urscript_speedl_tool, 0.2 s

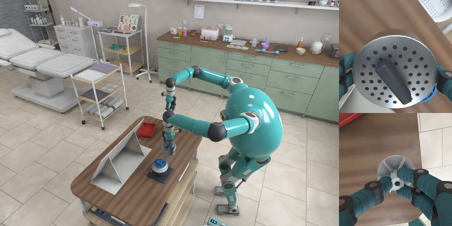R -1 952 1386, -1 100 0, 57 0 82, 4, tips 0 -12 145, 12 10 146, -12 8 146. L -10 970 1007, 0 100 0, 28 0 -96, 86, tips 0 52 146, 12 -51 147, -12 -52 147. Base. Camera 1929, 0 58 82, 100 1 0

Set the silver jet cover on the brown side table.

speedl(in_tool([0.000, 0.000, 0.000, 0.00, 0.00, 0.00]), a=5) # right
rq_move(255) # right
set_thumb([0.000, 0.000, 0.000]) # right
set_index([0.000, 0.000, 0.000]) # right
set_middle([0.000, -0.006, -0.003]) # right
speedl(in_tool([0.144, -0.108, 0.112, 0.00, 0.02, 1.08]), a=5) # left
rq_move(112) # left
set_thumb([0.000, 0.000, 0.000]) # left
set_index([0.000, 0.000, 0.000]) # left
set_middle([0.000, 0.000, 0.000]) # left
set_base([0.000, 0.000, 0.00])
